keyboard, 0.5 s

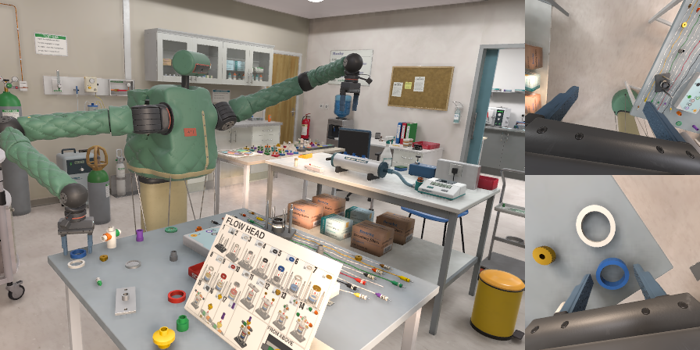R -637 622 1275, 0 100 0, -96 0 -28, 69. L 414 95 1832, 0 100 0, -66 0 -75, 110. Base. Camera 642, 1 23 97, 100 -5 0

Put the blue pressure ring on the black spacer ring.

R> f2 x22
